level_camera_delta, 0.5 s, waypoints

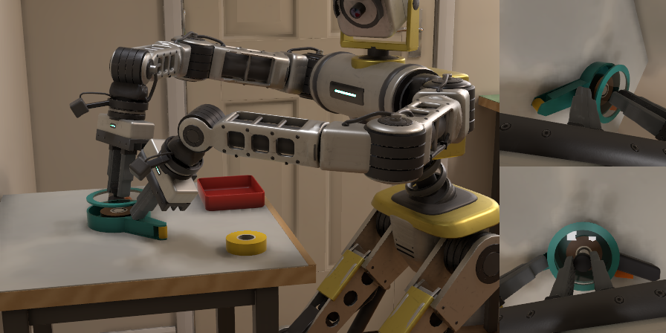R -231 382 1358, -14 98 -11, -63 0 77, 24. L -189 406 1297, -55 74 38, -41 -64 65, 0. Base. Camera 445, 0 25 97, 100 2 0

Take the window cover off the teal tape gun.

R498486500500500499476 L500524500499499496500 B500500500
